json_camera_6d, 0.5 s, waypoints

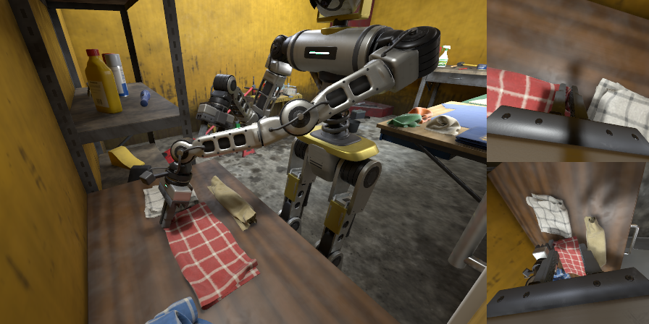R -116 -50 742, -27 96 -2, 77 22 60, 44. L -214 163 632, -32 93 21, -55 -36 76, 10. Base. Camera 1269, -2 -89 -46
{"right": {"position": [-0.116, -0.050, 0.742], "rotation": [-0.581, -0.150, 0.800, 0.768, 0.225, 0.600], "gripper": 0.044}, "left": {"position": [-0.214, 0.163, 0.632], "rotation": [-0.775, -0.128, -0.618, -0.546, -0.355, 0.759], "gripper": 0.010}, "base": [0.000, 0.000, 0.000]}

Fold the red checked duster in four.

{"right": {"position": [-0.116, -0.050, 0.742], "rotation": [-0.581, -0.150, 0.800, 0.768, 0.224, 0.600], "gripper": 0.044}, "left": {"position": [-0.213, 0.166, 0.636], "rotation": [-0.775, -0.119, -0.620, -0.547, -0.364, 0.754], "gripper": 0.005}, "base": [0.000, 0.000, 0.000]}
